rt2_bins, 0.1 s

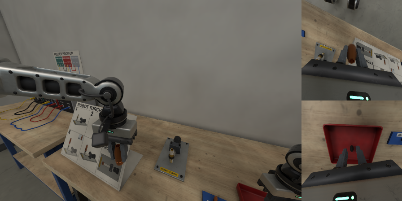R 403 -322 44, 0 0 -100, -6 100 0, 26. L 349 169 208, 0 0 -100, 0 100 0, 25. Base. Camera 131 20 479, 92 20 -34, 21 -98 0

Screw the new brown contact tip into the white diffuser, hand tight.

0 128 131 137 128 128 129 194 128 128 128 128 128 128 255 128 128 128
